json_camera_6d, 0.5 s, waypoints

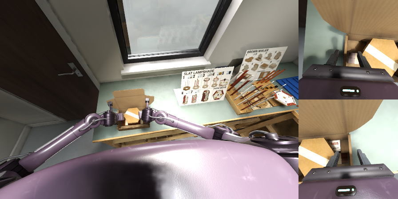R -17 106 748, -4 10 99, 99 -10 5, 58. L -228 126 735, -6 11 99, 99 -10 7, 59. Base. Head -8 58. Camera 788, 0 -53 -85
{"right": {"position": [-0.017, 0.106, 0.748], "rotation": [-0.102, -0.990, 0.096, 0.994, -0.098, 0.052], "gripper": 0.058}, "left": {"position": [-0.228, 0.126, 0.735], "rotation": [-0.105, -0.989, 0.103, 0.993, -0.097, 0.073], "gripper": 0.059}, "base": [0.000, 0.000, 0.000], "head": [-0.140, 1.013]}

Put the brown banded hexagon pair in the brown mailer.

{"right": {"position": [-0.019, 0.135, 0.794], "rotation": [-0.102, -0.990, 0.092, 0.993, -0.096, 0.066], "gripper": 0.059}, "left": {"position": [-0.224, 0.155, 0.780], "rotation": [-0.104, -0.990, 0.098, 0.993, -0.098, 0.061], "gripper": 0.070}, "base": [0.000, 0.000, 0.000], "head": [-0.141, 1.013]}
